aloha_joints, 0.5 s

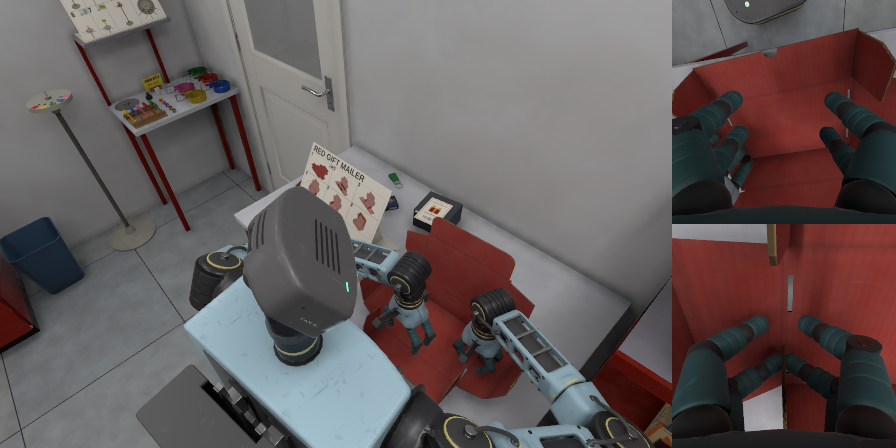R joints 58 43 -80 105 -116 84 156, 430 -149 30, 0 0 -100, 8 100 0, 24, tips 18 -21 131, 19 20 131, -19 7 125, -19 -7 125. L joints 59 17 -74 114 -117 105 160, 344 -7 126, 3 -1 -100, 32 95 0, 70, tips 18 43 131, 19 -44 131, -19 -43 131, -19 44 131. Torso joints 739. Base. Camera -106 -262 991, 50 51 -70, 64 -76 -8
[1.028, 0.303, -1.299, 1.996, -2.050, 1.838, 2.795, 0.63, 0.018, 0.043, 0.131, 0.019, -0.044, 0.131, -0.019, -0.043, 0.131, -0.019, 0.044, 0.131, 1.017, 0.743, -1.400, 1.827, -2.016, 1.467, 2.719, 0.22, 0.018, -0.021, 0.131, 0.019, 0.020, 0.131, -0.019, 0.007, 0.125, -0.019, -0.007, 0.125, 0.739, 0.000, 0.000, 0.000]

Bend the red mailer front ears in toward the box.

[0.943, 0.721, -1.253, 2.298, -2.139, 1.750, 2.918, 0.63, 0.018, 0.043, 0.132, 0.019, -0.044, 0.131, -0.019, -0.044, 0.131, -0.019, 0.043, 0.131, 1.013, 0.741, -1.403, 1.818, -2.016, 1.462, 2.714, 0.22, 0.018, -0.021, 0.131, 0.019, 0.020, 0.131, -0.019, -0.005, 0.118, -0.019, 0.006, 0.119, 0.739, 0.000, 0.000, 0.000]
